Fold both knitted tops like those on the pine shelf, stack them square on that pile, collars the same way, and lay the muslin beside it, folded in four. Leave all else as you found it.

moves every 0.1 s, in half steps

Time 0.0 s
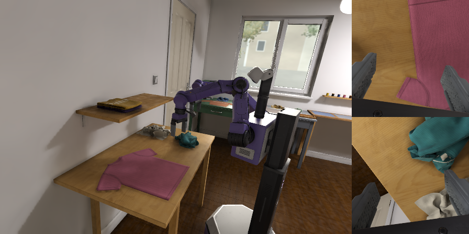C517 R548601623500600500435500424094e631553623 L512609519500600500435500424094e592530517

hold
B500500502
B500500506
B500500512
B500500518
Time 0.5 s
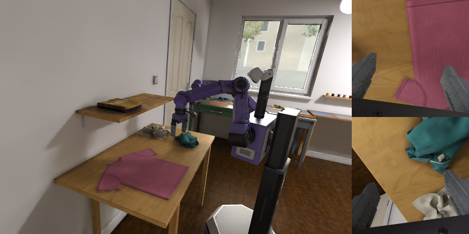C517 R545601620500600500437500422094e630553623 L512609516500600500437500422094e592530516

B500500524
R499500498 L499500498 B500500530
B500500536
R499500498 L501500497 B500500542
B500500547
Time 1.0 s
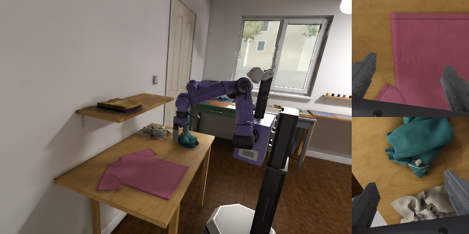C517 R534601607500600500447500415094e619553620 L515609499500600500447500415094e594530510

B500500552
B500500557
R499500498 B500500562
B500500566
L501500497 B500500569
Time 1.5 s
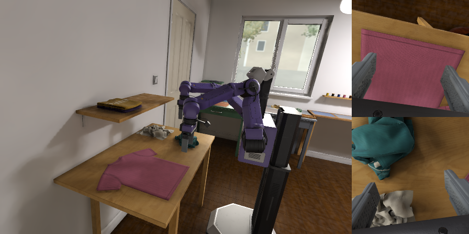C517 R519601580500600500467500406094e599553611 L524609470500600500467500406094e599530499

B500500573
B500500577
R502498499 B500500580
B500500582
B500500584
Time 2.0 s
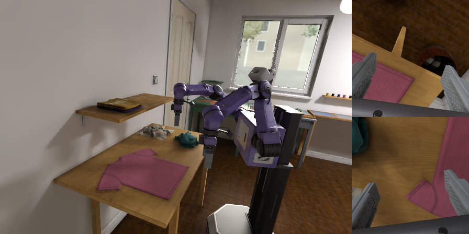C517 R509601541500600500495500400094e577553595 L545609437500600500495500400094e608530486

B500500586
B500500588
B500500589
B500500589
B500500589
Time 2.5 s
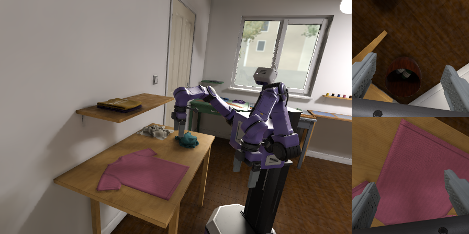C517 R512601496500600500527500404094e560553569 L579609409500600500527500404094e623530476

R500500500 B500500589
B500500589
B500500587
B500500585
B500500583
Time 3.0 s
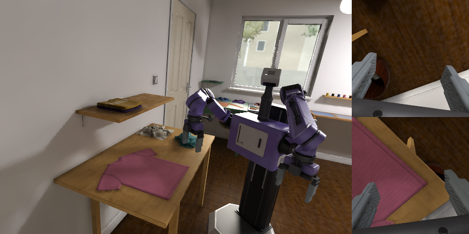C517 R528601455500600500556500417094e551553539 L619609394500600500556500417094e640530471

B500500581
B500500579
B500500575
B500500571
B500500567
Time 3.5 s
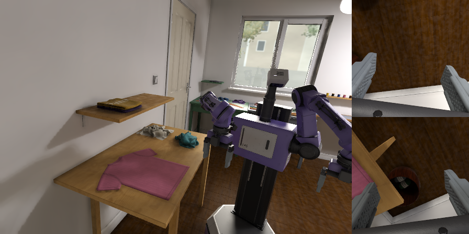C517 R552601425500600500576500436094e551553511 L656609391500600500577500436094e656530471

B500500563
B500500559
B500500554
B500500549
R498500501 B500500543
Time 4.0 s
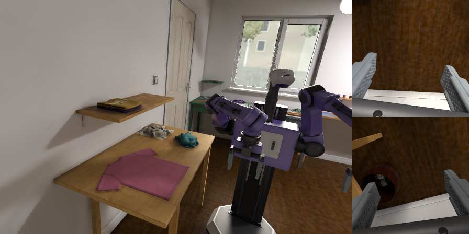C517 R574601408500600500588500452094e556553492 L683609395500600500588500452094e667530474

L497500499 B500500538
R496500502 B500500532
B500500526
L498498501 B500500520
B500500515
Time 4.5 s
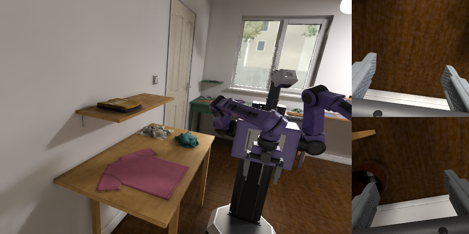C517 R586601402500600500592500461094e560553482 L696609399500600500592500461094e673530476

R499498503 L498498501 B500500509
B501500503
R498500501 B507500500
B517500499
B527500499
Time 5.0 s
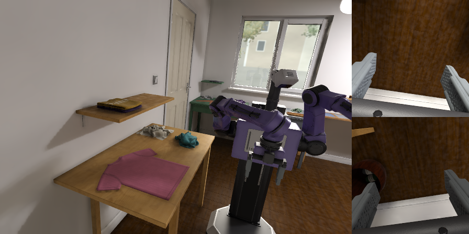C517 R586601398500600499593500462094e559553478 L696609396500600500593500462094e672530474

L496504493 B537500499
B545500500
B553500500
B559500500
B565500500
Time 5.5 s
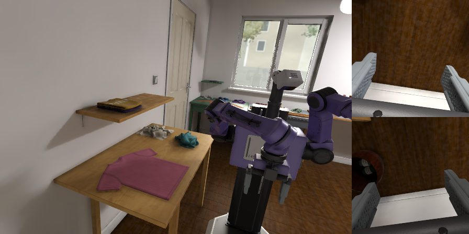C517 R575601373500600500593500462094e550553455 L685609371500600500593500462094e663530451

B569500500
B571500500
B571500500
B570500500
B568500500
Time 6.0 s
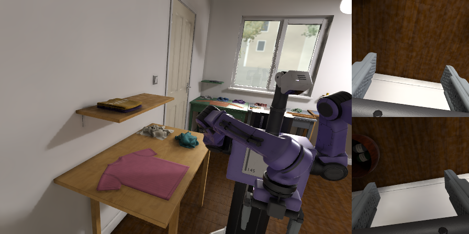C517 R561601338500600500593500462094e536553421 L671609337500600500593500462094e649530417

B564500500
B559500500
B552500500
B544500500
B536500500
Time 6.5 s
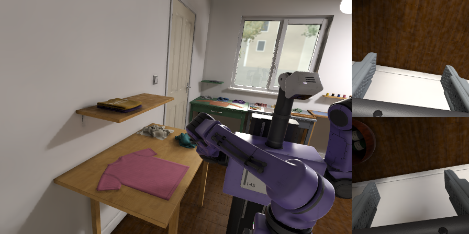C517 R551602312500600500593500462094e525553394 L660609311500600500593500462094e638530390

B527500500
B516500500
hold
B501500496
B500500490
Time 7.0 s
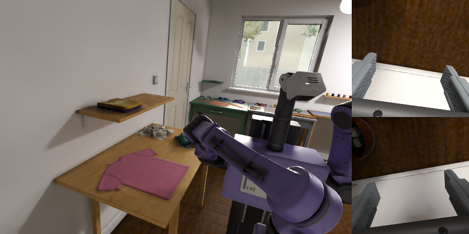C517 R548601308500600500592500462094e522553387 L658609306500600500592500462094e635530383

B500500482
B501500475
L497500499 B502500468
B502500461
R499498503 B501500455
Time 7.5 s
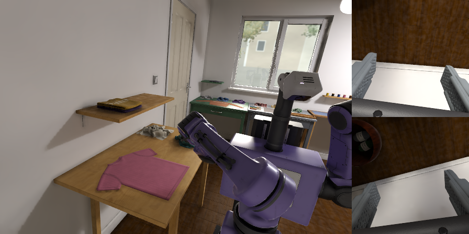C517 R534601314500600500588500452094e518553395 L643609300500600500588500452094e630530380

L498500501 B501500449
B502500443
R498500501 B503500438
L497500499 B503500433
B503500429
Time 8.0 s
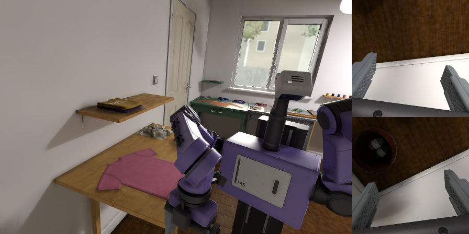C517 R509601333500600500575500434094e511553414 L612609295500600500575500434094e617530376

R499500503 B503500424
B503500421
B503500418
B503500416
B503500414
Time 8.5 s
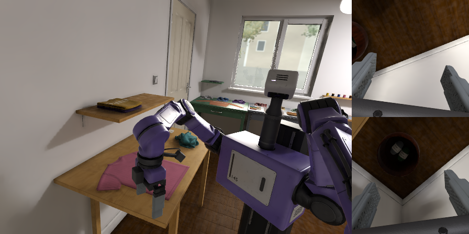C517 R486601362500600500555500416094e509553442 L575609298500600500555500416094e600530374

B503500413
B504500412
B504500412
B504500413
B503500414
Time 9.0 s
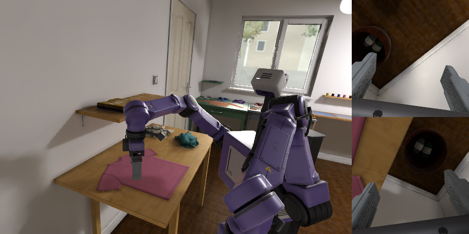C517 R468602406500600500523500403094e517553471 L530609316500600500523500403094e581530379

R501498502 B503500416
B503500418
B503500421
B503500424
B503500429
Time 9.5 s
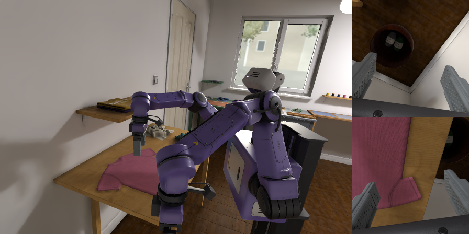C517 R466601447500600500494500400094e531553495 L500609342500600500494500400094e566530388

B503500434
R501500497 B503500439
B502500444
B502500449
B502500456
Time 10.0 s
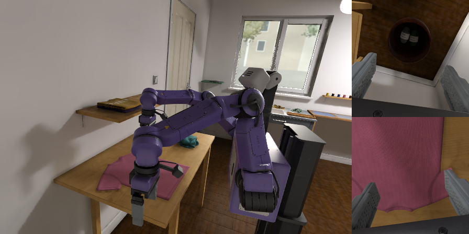C517 R472601475500600500473500404094e546553509 L483609366500600500473500404094e557530397

B502500462
R499500498 L501500497 B501500469
B501500476
B501500483
R499498498 L501500497 B501500490
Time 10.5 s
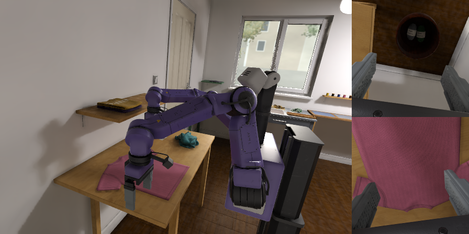C517 R476601487500600500464500407094e554553515 L477609377500600500464500407094e553530402

R499500498
hold
hold
hold
hold
hold
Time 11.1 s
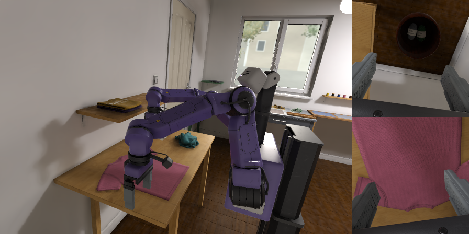C517 R476601487500600500464500407094e555553515 L477609377500600500464500407094e553530402

B507500497
B518500493
B527500489
B525500489
hold
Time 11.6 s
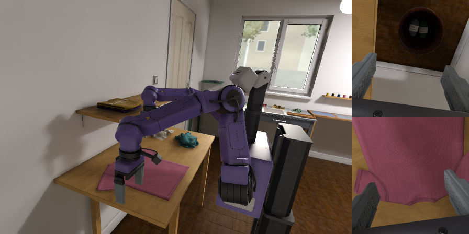C517 R468602493500600500462500407094e548553519 L467610383500600500462500407094e544530407

hold
hold
hold
hold
hold
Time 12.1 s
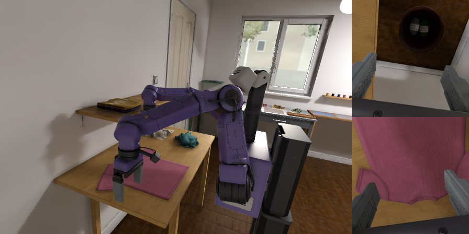C517 R469601494500600500462500408094e548553520 L467609384500600500462500408094e544530407

hold
hold
hold
hold
hold
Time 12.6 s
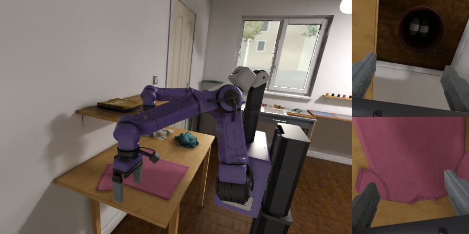C517 R469601494500600500462500408094e548553520 L467609384500600500462500408094e543530407

R503502496500500500494 L496500506501500502494
R519508470 L485502532504500507500
R535518445500500500490 L467506564504500513495
R546528426 L454512583506500517500e497504508
R547532425500500500494 L450516588507500519494e494498492
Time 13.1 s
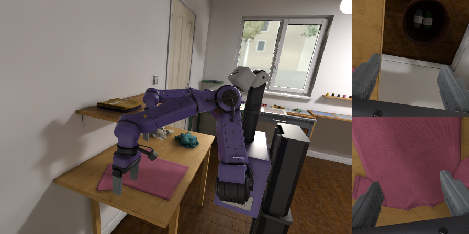C517 R473604486500600500462500408083e550552521 L462610393494600502462500408083e543531409

R546536426 L450520588509500518500e489494479
R544538427500500500494 L451522585510500520495e483496484
R543540429 L450526583510500520500e478500487
R540544433497500499495 L451530580508500521494e474504497
R539546436 L450534579508500521500e470508502
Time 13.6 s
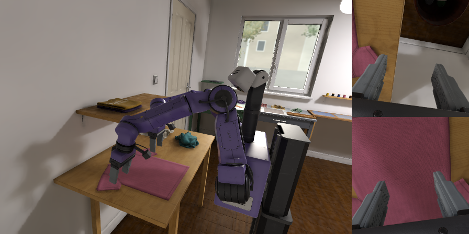C517 R482612471500600501462501408065e550551520 L451615411481598508462500407065e539530406

R538548438499500498494 L451536576508502521494e465508502
R537550439 L450536574510502520500e462512505
R533550441500500500494 L448538571509500518495e462518514
R530554445 L449542568508500516500e456524520
R530556449498500501493 L449546568505500515495e449526514
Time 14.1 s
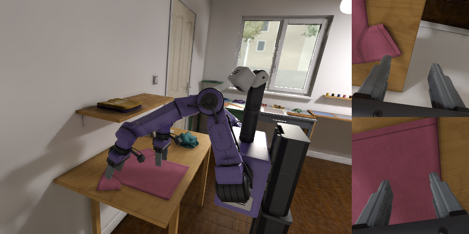C517 R491624456500600500461500408054e546554516 L440624428467593514462500408055e530534409

R529562450 L448552566504500513500
R529566450500500500494 L449560563505500511495
R526570453 L449568559505500511500
R525574456500500500494 L449574559505500511495
R524576459 L450578556504500512500
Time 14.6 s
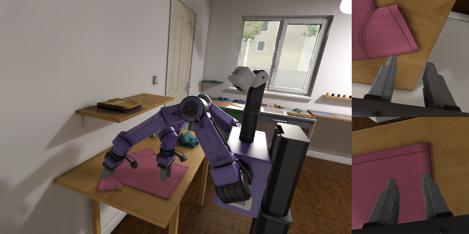C517 R497640444500600501461501408035e541559511 L427639444459589517462500407040e517543415

R521574462 L453576553504500512500
R514550475 L468552534
R507524487e495506489 L483524515
L496504502
hold
